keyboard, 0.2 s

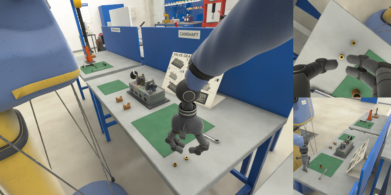R 110 491 444, 1 100 0, -90 0 45, 18, tips 0 -21 159, 15 19 160, -15 19 160. Camera 539, -5 47 88, 100 10 0

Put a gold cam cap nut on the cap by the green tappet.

> d1 f2 e3
